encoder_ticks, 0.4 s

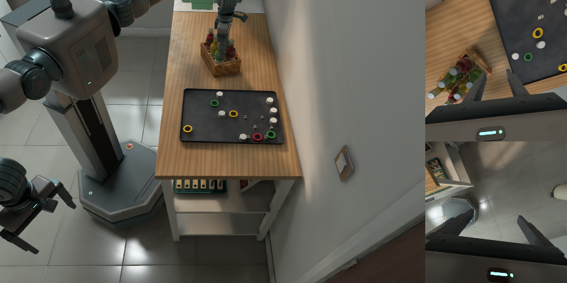R joints 5 101 6 113 105 -96 24, 415 -551 1151, 0 0 -100, 0 -100 0, 128. L joints 88 81 -81 121 -86 97 54, 448 471 1063, 0 0 -100, 24 -97 -1, 58. Torso joints 763. Base. Camera 903 -629 1941, -24 54 -80, 89 45 4
2107,3200,2118,3338,3242,958,2324,128,3052,2972,1131,3422,1064,3151,2660,58,763,0,0,2048

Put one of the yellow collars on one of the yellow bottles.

2109,3200,2118,3338,3242,957,2324,128,3008,2826,1077,3374,997,3075,2754,58,763,0,0,2048
